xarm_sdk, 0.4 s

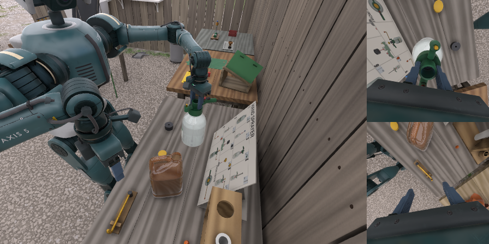R 358 -333 339, 0 1 -100, 86 -50 0, 73. L 497 117 240, -1 0 -100, -81 59 1, 37. Base. Camera 594 -553 746, -16 72 -68, 97 25 3
right.set_servo_cartesian([357.8, -332.8, 338.6, -179.7, -0.2, 59.8])
right.set_gripper_position(562)
left.set_servo_cartesian([497.5, 117.5, 240.4, 179.6, -0.6, -126.2])
left.set_gripper_position(290)
base.move(0.0, 0.0, 0.0)

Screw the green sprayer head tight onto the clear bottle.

right.set_servo_cartesian([358.8, -332.8, 338.6, -179.7, -0.2, 59.8])
left.set_servo_cartesian([498.5, 117.0, 234.1, 180.3, -0.7, -171.4])
left.set_gripper_position(216)
base.move(-0.2, 0.1, 0.0)
